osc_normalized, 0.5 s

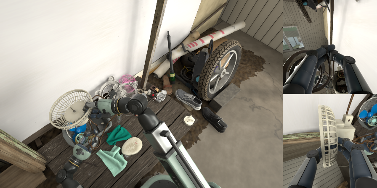R 639 -32 675, 69 55 -47, -35 -31 -88, 0, tips 0 9 138, 12 23 150, -12 23 150. L 628 -37 442, 29 -94 17, 95 31 7, 0, tips 0 -4 142, 12 5 144, -12 2 144. Camera 250 83 1340, 36 -43 -82, -68 -72 8

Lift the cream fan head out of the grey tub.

[0.000, 0.000, 0.000, 0.000, 0.000, 0.000, 1.00, 0.000, 0.000, 0.000, 0.000, 0.000, 0.000, 0.000, 0.000, 0.000, 0.014, 0.011, 0.118, 0.003, -0.021, 0.001, 1.00, 0.000, 0.000, 0.000, 0.000, 0.000, 0.000, 0.000, 0.000, 0.000]
